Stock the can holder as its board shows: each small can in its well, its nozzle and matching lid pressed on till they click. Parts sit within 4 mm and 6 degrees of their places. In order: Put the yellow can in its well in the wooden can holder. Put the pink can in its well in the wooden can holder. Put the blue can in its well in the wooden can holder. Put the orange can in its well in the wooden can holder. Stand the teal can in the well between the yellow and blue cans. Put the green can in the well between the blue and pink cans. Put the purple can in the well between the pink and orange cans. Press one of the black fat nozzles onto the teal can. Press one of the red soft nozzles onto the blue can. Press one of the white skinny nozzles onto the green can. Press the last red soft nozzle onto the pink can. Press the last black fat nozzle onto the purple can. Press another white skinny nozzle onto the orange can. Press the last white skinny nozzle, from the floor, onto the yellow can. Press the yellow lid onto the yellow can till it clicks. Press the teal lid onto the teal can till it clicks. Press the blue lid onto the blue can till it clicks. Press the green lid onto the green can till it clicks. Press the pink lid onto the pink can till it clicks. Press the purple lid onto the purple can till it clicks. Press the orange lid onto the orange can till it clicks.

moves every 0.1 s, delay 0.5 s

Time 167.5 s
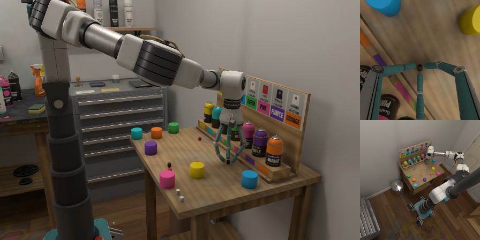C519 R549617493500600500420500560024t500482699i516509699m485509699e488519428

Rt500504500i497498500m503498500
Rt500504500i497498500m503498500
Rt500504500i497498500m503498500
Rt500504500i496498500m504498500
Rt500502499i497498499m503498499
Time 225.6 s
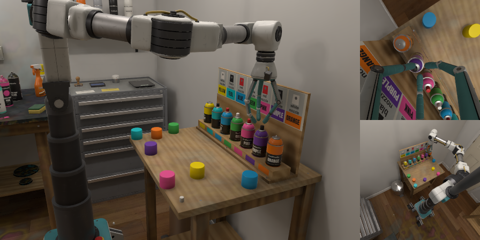C519 R571576487501600500420501560025t500481699i516509700m484509700e496503436

R444523458
R445523458500500501500
R445523459
R445523459
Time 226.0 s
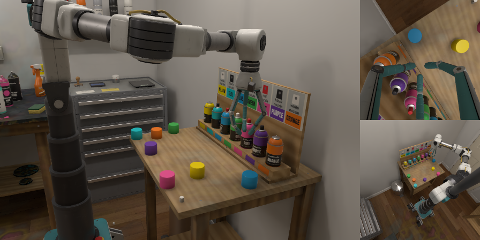C519 R556583475501600500420501560025t500481699i516509700m484509700e485503418

R445523458
R444523458
R445522458
R446522460
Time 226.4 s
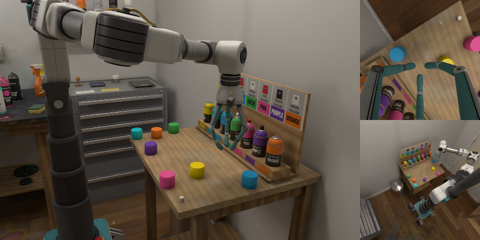C519 R539591461501600500420501560025t500481699i516509700m484509700e472502403

R450521463
R459518470
R470515478
R482509487
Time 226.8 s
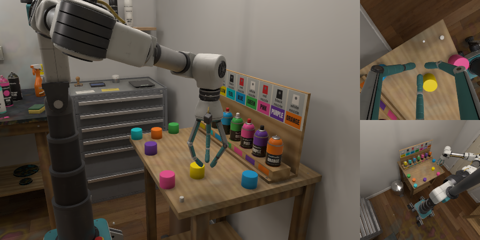C519 R522599447500600500420500560025t500481699i516509700m484509700e457498392

R490505494
hold
hold
hold
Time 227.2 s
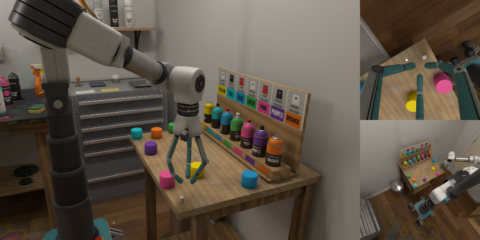C519 R507606436500600500420500560025t500481699i516509700m484509700e444491385

hold
R499509501
R499518501
R499525501
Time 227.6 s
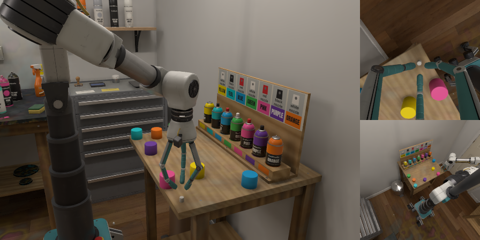C519 R504608433500600500420500560025t500481699i516509700m484509700e441489384

R499525501
R499517500
hold
hold
R498500501
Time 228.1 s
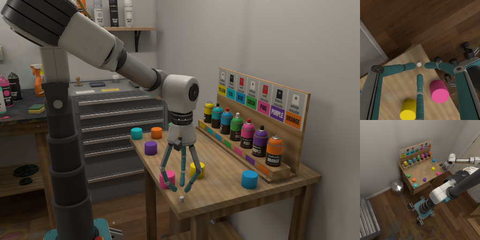C519 R504611433500600500420500560025t500481699i516509700m484509700e442490384

hold
hold
Rt500502500i497498500m503499500
Rt500505500i495497500m505498500
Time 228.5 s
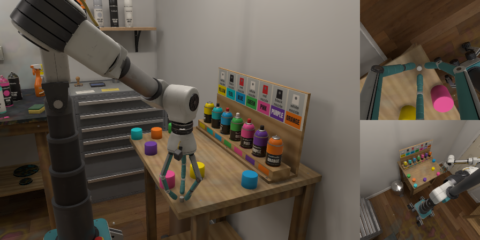C519 R504617433500600500420500560025t500481699i516509700m484509700e445492385

Rm505497500
Rt500505500i495497500m504497500
Rt500505500i495497500m504497500
Rt500505500i495497500m505497500
Rt500501499i498499499m502499499
Rt500506497i491495496m509495496
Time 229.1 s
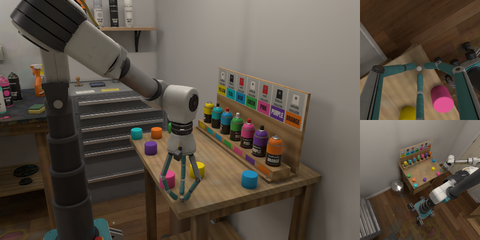C519 R504617433500600500420500560019t500484699i514508700m486508700e445493385

hold
Rt500505499i492495497
Rt500505498i492496497m507496497
Rt500507498i491495496m509495496
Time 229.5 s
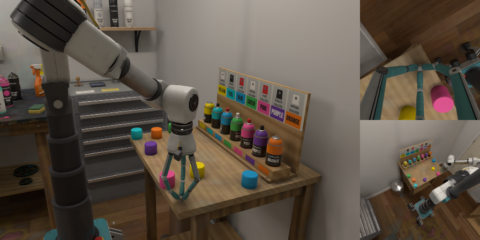C519 R504617433500600500420500560009t500489700i509505700m490505700e445493385

Rt500508498i490494496m510494496
Rt500509497i488493495m511493495
Rt500510496i487492494m513493494
R500499501t500511496i486491494m514492494
